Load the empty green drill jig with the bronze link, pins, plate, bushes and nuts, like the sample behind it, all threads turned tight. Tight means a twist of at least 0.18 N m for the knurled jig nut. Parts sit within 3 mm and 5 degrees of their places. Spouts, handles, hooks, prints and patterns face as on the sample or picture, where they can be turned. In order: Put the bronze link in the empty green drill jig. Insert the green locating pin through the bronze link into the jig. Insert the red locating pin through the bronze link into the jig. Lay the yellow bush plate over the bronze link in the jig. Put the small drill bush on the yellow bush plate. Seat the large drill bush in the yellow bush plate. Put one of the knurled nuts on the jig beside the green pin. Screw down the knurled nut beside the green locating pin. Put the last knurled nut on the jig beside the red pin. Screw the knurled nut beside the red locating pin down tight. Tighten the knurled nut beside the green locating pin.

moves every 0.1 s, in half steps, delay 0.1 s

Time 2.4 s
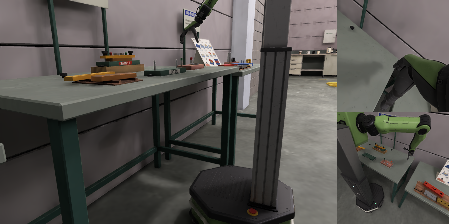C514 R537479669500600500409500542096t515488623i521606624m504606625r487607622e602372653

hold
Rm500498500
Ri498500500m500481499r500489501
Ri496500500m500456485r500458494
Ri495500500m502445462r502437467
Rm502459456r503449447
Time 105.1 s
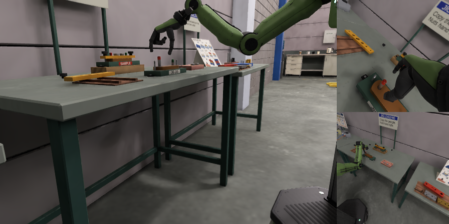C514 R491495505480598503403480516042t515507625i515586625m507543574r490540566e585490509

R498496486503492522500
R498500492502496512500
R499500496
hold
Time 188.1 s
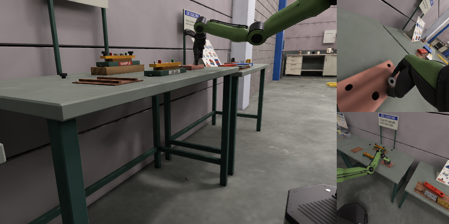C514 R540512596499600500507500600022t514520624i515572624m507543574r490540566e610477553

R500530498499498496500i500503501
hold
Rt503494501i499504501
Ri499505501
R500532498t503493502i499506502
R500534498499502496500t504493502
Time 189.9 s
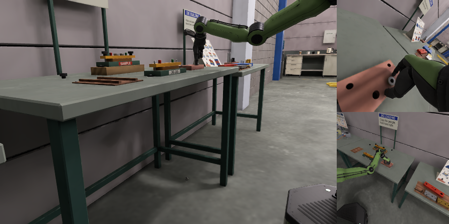C514 R540512595499600500507500600029t517515625i515575626m507543574r490540566e610478553

R500502502t499499500
R500502502t499502500
Rt498504499i500501499
Ri500499499
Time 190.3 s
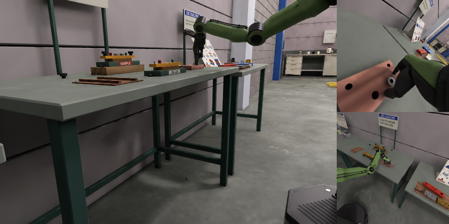C514 R540511595500600500507500600032t516515625i514582626m507543574r490540566e610477553

Rt499503499i500498499
Ri500497500
Rt499502500i500496500
Ri501495500
Ri501495500
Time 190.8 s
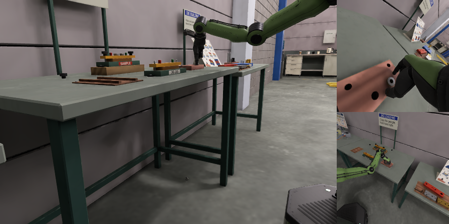C514 R541512596500600500507500600028t515518624i514580625m507543574r490540566e610477553

Rt501500500i501496500
hold
Rt500499500i500498500
Ri500498500
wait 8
Ri500499500
hold
hold
Ri499500500
hold
hold
hold
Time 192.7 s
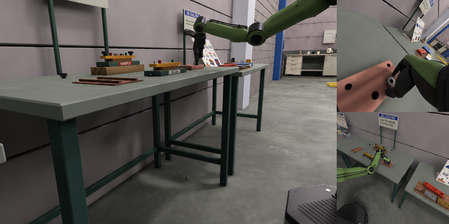C514 R540512596500600500507500600026t515518624i515575625m507543574r490540566e610477553

Ri500500499
hold
hold
Ri500501501
hold
hold
hold
hold
hold
hold
Ri501500500
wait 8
Ri499501500
hold
hold
hold
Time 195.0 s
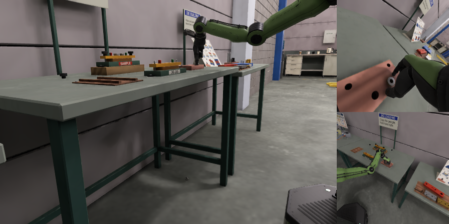C514 R541512596500600500507500600026t515518624i515575625m507543574r490540566e610477553

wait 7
Ri501500500
hold
hold
hold
R498494500t500498500i500503500
R498486500
R498482500
R500484498500500500500i499500500
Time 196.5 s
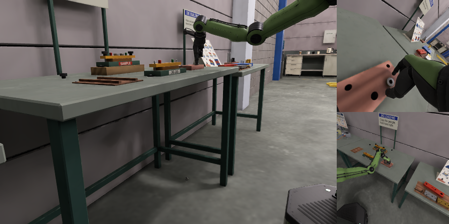C514 R540510596500600500507500600029t515517624i515578625m507543574r490540566e610477553

R500490498
Ri500499500
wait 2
Ri500502500
Rt500493501i499509501
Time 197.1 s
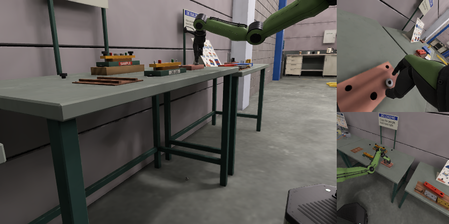C514 R540508595500600500507500600029t515516624i515577625m507543574r490540566e610476554

Rt500483501i499519501
Rt500476499i500523499
Rt501478498i501518497
hold
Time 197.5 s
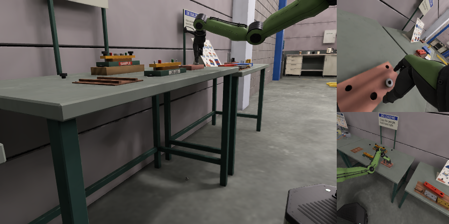C514 R540508595500600500507500600059t514497625i514599626m507543574r490540566e610476554

hold
hold
hold
Rt500513501i500492500
Rt500517500i500488500
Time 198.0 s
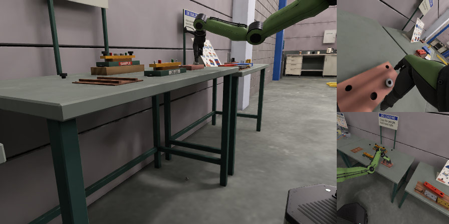C514 R540508595500600500507500600070t515488623i515602625m507543574r490540566e610476554

Rt500515497i500489499
Rt500511492i500489489
Rt500512484i501487483
Rt500510486i501489485
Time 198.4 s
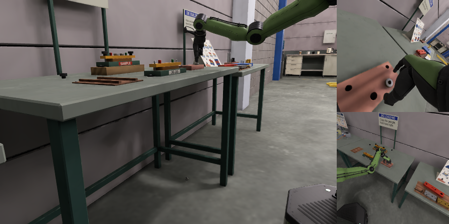C514 R540508595500600500507500600041t516508619i515584620m507543574r490540566e610476554

Rt500509492i501493494
Rt499502499i499499500m500500499r500500499
Rt500501499i500499499m499500500r500501500
Rt500499499i501497498r500501500
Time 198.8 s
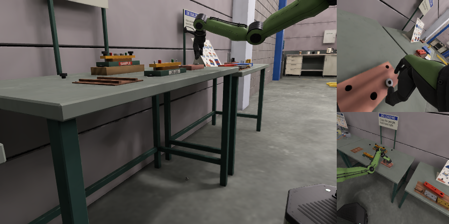C514 R540508595500600500507500600027t516517608i516576609m507543574r490540566e610476554

Rt500502499i501494497m500500499r500500499
Rt501503499i500498500m500500501r500499500
Rt501504499i500498500m501500500
Ri500502501m500500501
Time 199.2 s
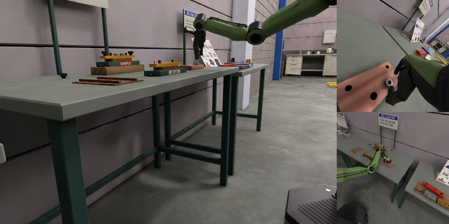C514 R540508595500600500507500600023t516520607i517572607m506543574r490540566e610476553

Rt500501500i500501500
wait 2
R500508500
R500518502
R502528502500502500500
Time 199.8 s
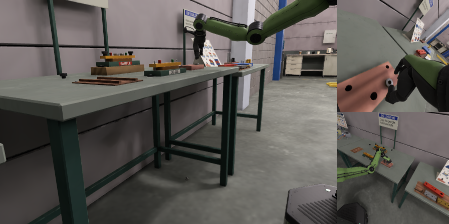C514 R540509596500600500507500600022t516521607i517573608m506543574r490540566e610476553

R502532502
R502528500
R500520500
R502512500
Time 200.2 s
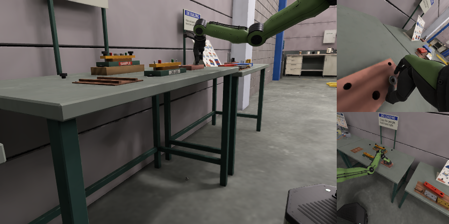C514 R541515596500600500508500600022t516521607i517573608m506543574r490540566e610478553

hold
hold
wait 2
Rt501505500i500496501
R500502500
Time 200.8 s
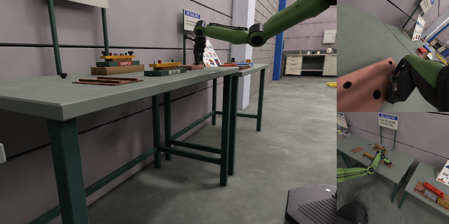C514 R541516596500600500508500600022t516521607i517573607m506543574r490540566e611479553

Ri501495501
Rt500502500i500495500
Ri500495500
Rt500502500i500495500
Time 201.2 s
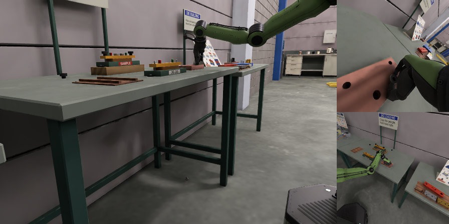C514 R541516596500600500508500600014t517526607i517567607m506543574r490540566e611479553

Rt500503500i500500501
R500504498t500499500
Rt500501499i500497499m500500499r500500499
Rt501503498i501495498m500500497r500500497
Rt500505498i501493498
Ri501494498m500500497r500500497
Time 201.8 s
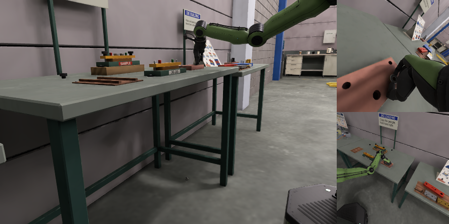C514 R541516596500600500508500600011t517528606i518565607m506543572r490540563e611479553

Rt500505498i501494498m500500497r500500497
Rt501506498m500500497
Rm500500497r500500497
Rm500500497r500501497
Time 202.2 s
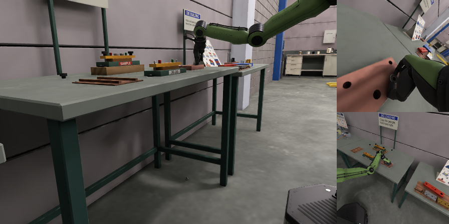C514 R541516596500600500508500600011t518528606i518565607m506543569r490540561e611479553

hold
R500498500500500500500t500505498m500500497r500501498
R498494498
R498490498
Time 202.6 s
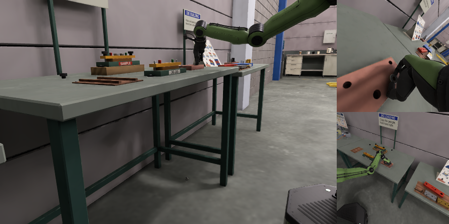C514 R541516596500600500508500600011t518528606i518565607m506543565r490541558e611479553

R500486498i501493498m500501498r500501499
R500488500
hold
Rm500501499r500501499
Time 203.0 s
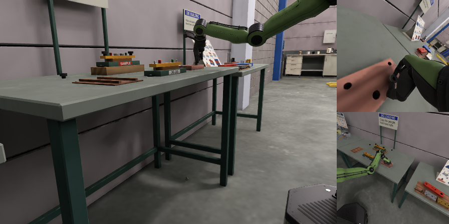C514 R541514596500600500508500600011t518528606i517565608m506544563r490542556e610478553

hold
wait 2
R500492500
R500484500
R500468498
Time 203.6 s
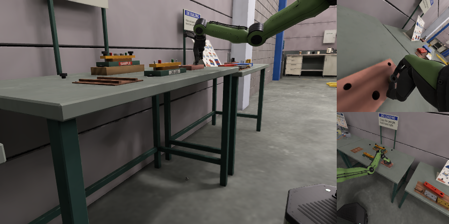C514 R541513596500600500508500600012t518528606i517565608m506545562r490543556e610478553

R500452498500498500500
R499440494500494500500
R493440485500490500500
R480456461500480500500
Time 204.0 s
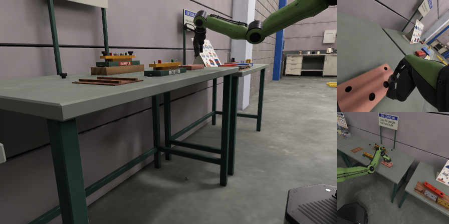C514 R540503595500600500505500600012t518528606i517565608m506545562r490543556e610475554

R467474437500470500500
R460490426500464502500
R459498427500464502500
R461500428500464502500
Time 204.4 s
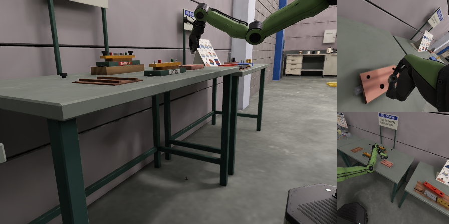C514 R532498580499600500479500598012t518528606i517565608m506545562r490543556e607478550

R459500427498464502500
R459500427498464500500
R459500427500464502500
R460500424500464502500
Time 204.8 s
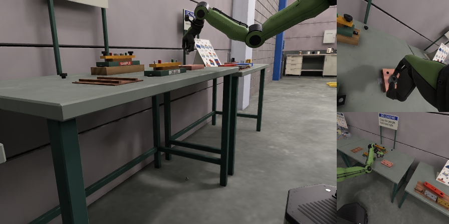C514 R525498567499600499457500590012t518528606i517565608m506545562r490543556e605480544

R458500425500464502500
R456498423500462502500
R455500421500464502500
R455500417498464502500
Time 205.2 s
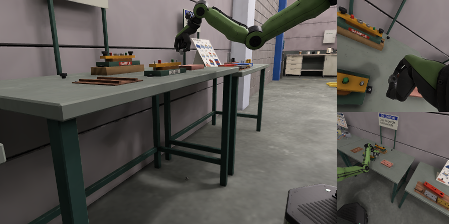C514 R516498550497600499433499575012t518528606i517565608m506545562r490543556e601482536

R454500415498464502500
R454500415500464502500
R454500415500466502500
R454500415498468502500
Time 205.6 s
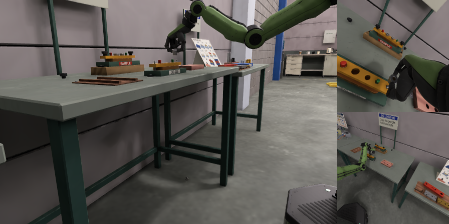C514 R506499533497600499416498554012t518528606i517565608m506545562r490543556e596482525

R454500415498470502500
R457504421500472502500
R464510432500476502500
R477518456500486502500
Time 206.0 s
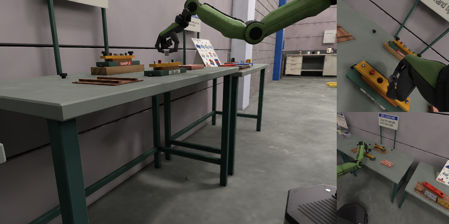C514 R497499515496600498406497535012t518528606i517565608m506545562r490543556e591478514

R490522480500494502500t499504498i501493496
R497514495
hold
R500500500
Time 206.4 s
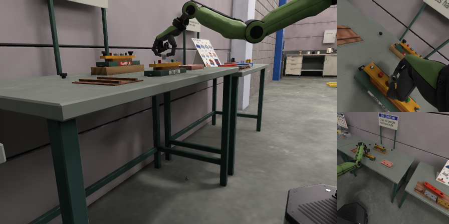C514 R494503511495600497405496530012t517528606i517565608m506545562r490543556e590477510

hold
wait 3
R502498500
hold
hold
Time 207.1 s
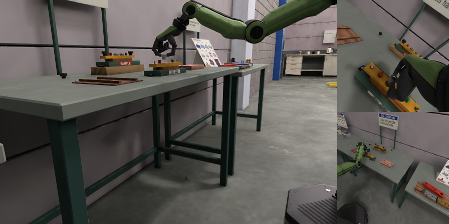C514 R494503511495600498405496530012t517528606i517565608m506545562r490543556e590478510

hold
R500508500502498498500
R500518502504496497500
R500520500504496497500
R500520500
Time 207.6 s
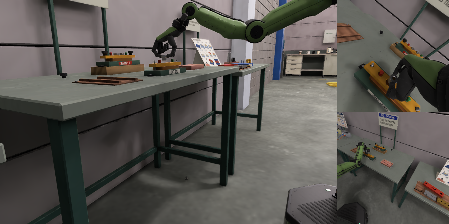C514 R495505512497600499404497529012t517528606i517565608m506545562r490543556e590478510

R500518500502498500500
R500518500
R500522500
R500522500500500498500
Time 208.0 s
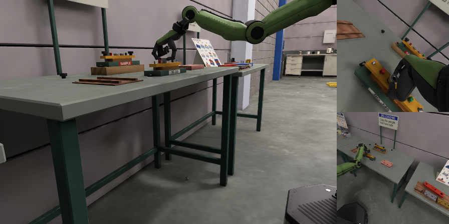C514 R495508512497600500404497527011t517529606i518565607m506545562r490543556e591478510

R500514500
hold
Rt501504500i501494499
hold
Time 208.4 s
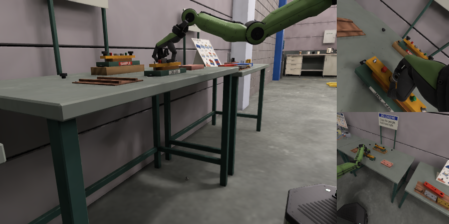C514 R494510512498600500404498527010t517530605i518562606m506546562r490543556e591479510

hold
Rt501505499i501493497
hold
R498502500
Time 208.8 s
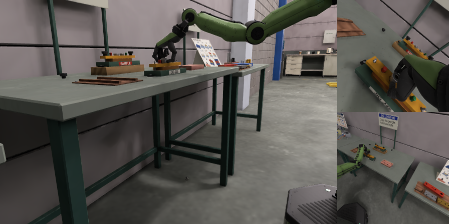C514 R495510512498600500404498527008t517531606i518561607m506545562r490543556e591479510

hold
R498502500
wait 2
Rt500503499i500497499
Rt500500499i500499500
Rt500498500i500501500
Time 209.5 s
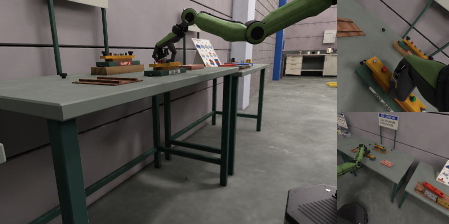C514 R494510512498600500404498527008t517531606i518561607m506545562r490543556e591478510

Rt500496501i500503500
Rt500495502i500504500
Rt499494500i499507500m500500502r500499502
R500502500t500494500i499507500m500499506r500498506
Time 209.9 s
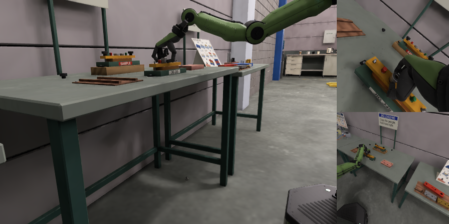C514 R494510512497600500404498527011t517528606i518564607m506545562r490543556e591478510

Rt500494500i499504500m500500507r500498508
Rt500497500m500497507r500498506
Rt500501500m500499508r500499504
Rm500500508r500500503
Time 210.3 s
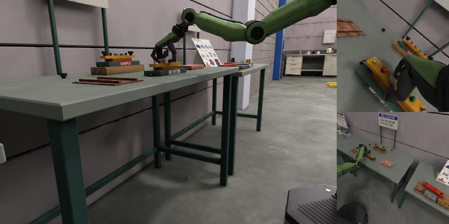C514 R494510512497600500404498527021t517522606i517570607m506544568r490540563e591478510

Rt500502500m500502508
Rm500501507
hold
hold
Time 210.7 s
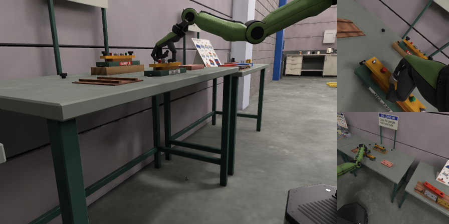C514 R494509512497600500404497527018t517524606i517570607m506544575r490540566e591478510

hold
R502504498
Rm500500502
R502504498m500500501
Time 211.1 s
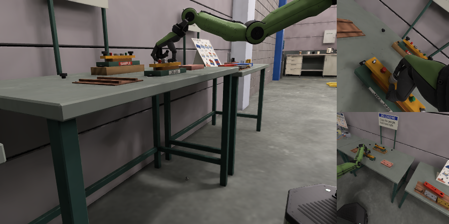C514 R494509512497600500404497527018t517524606i517570607m506544577r490540566e591478510

R504504497
R503502495m499500500
R503502495m500500499
R503502495
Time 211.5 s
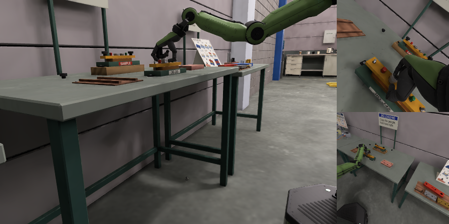C514 R495509512497600500404498527018t517524606i517570607m506544577r490540566e591479510

R504500497i500499500m500499498
hold
hold
hold
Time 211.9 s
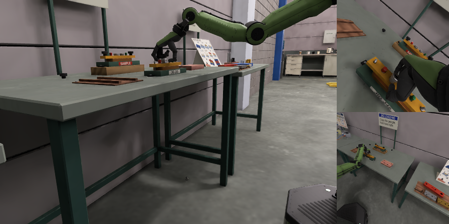C514 R495509511498600500404498527018t517524606i517570608m506543574r490540566e591479510

hold
R500498500
R500496500
R500494500i500498500
R498492500
hold
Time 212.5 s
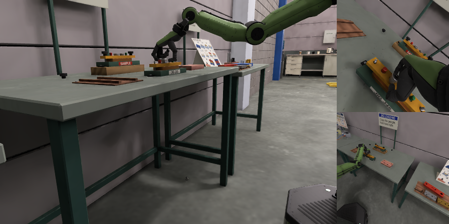C514 R495509511498600500404498527017t517524606i517570608m506543574r490540566e591479510

R500496500
hold
hold
hold
R500500500t500505500
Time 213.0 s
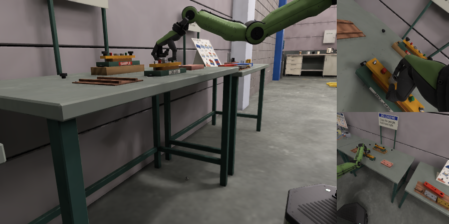C514 R495508511498600499404498527017t517524606i517569608m506543574r490540566e591479510

R498500500t501505500
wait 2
Rt500498500i501498499
Rt500501499i501496498m500500498r500500498
Rt500502499i501495498m500500497r500500497
Rt500503499i500495499
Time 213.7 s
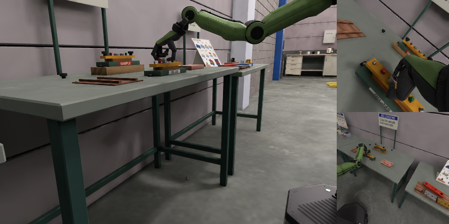C514 R494508511498600499404498527013t517528606i518567607m506543573r490540565e591478510

Rt500503499m501500497r500500497
Rm501500497r500500497
Rt500503499i501495498m500500497
Rm500500497r500500497
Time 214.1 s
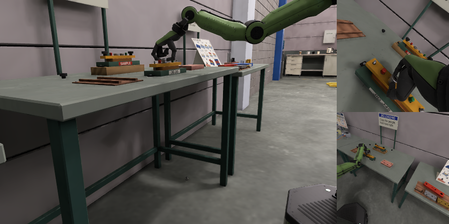C514 R494508511498600499404498527011t517528606i517567608m507543569r490540561e591478510

Rt501503499m500500497
Rm500500497r500501497
R502498500m500500497
R500494500
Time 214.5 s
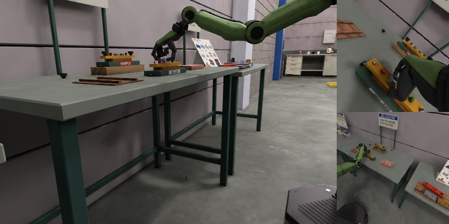C514 R494508511498600499404498527011t518529606i518566607m506543566r490541558e591478510

R500492500503498504500m500501498r500501498
R500492500506492509500
R502494500511488512500
R502496500511486514500
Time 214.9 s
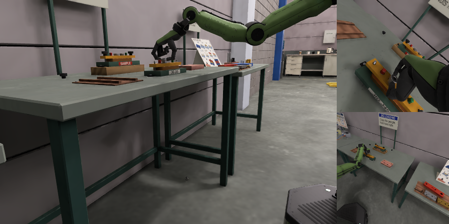C514 R494507512492600504403492522011t518528606i518565607m506544563r490542556e592481511

R502500500511486516500t500504499i501495499m500501499r500501500
R502500498511486516500
R502502498513486514500
R502502498511488514500
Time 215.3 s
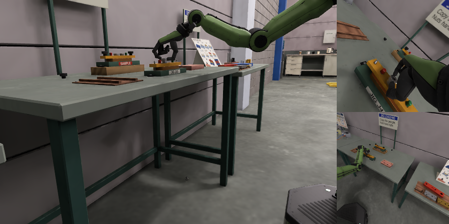C514 R494507512480597511403479510011t518529606i518565608m506545563r490543556e597488512

R504502497511490512500
hold
R500502498502498502500
hold
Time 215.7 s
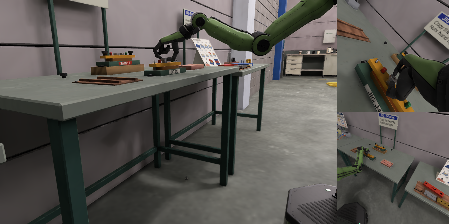C514 R494507512474595515404473504011t518530605i518566608m506545562r490543556e599490513

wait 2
Rt499501500i500497499
Rt500501500i500499500
Rt500498500i500502500
Rt500497500i500503500
R500502500t500495501i500504499
Rt500496500i500504500
